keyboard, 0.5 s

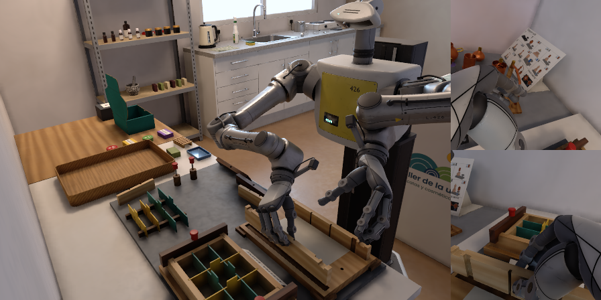R 121 578 665, 22 83 -51, -75 -19 -63, 10, tips 16 34 134, 25 62 135, 7 59 136, -12 57 131. L 209 426 557, -76 57 -30, -37 0 93, 104, tips 9 10 133, 25 -112 135, 6 -113 135, -11 -113 131. Base. Camera 1449, -3 43 90, 100 6 0

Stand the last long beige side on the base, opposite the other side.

R> f4 w1 x10
